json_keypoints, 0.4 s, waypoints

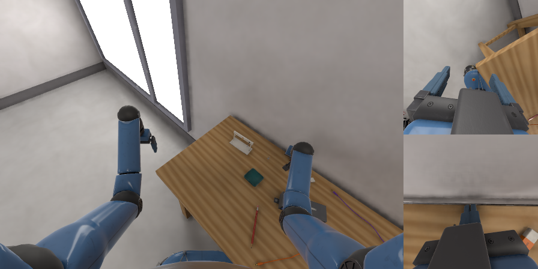R 611 -490 19, 41 -29 -87, -58 -81 0, 3. L 576 274 140, 0 0 -100, 0 -100 0, 94. Base. Camera 107 0 826, 63 0 -77, 0 -100 0
{"right": {"points": [562.6, -454.3, 123.1, 618.0, -480.2, 19.2, 604.6, -498.8, 19.2]}, "left": {"points": [576.2, 274.3, 260.3, 576.2, 217.3, 140.3, 576.2, 331.3, 140.3]}, "base": [0.0, 0.0, 0.000]}

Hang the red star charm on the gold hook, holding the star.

{"right": {"points": [562.3, -454.3, 116.9, 618.7, -478.8, 13.0, 603.3, -500.3, 13.1]}, "left": {"points": [576.1, 274.3, 260.2, 576.2, 217.3, 140.2, 576.2, 331.3, 140.2]}, "base": [0.1, 0.1, 0.000]}
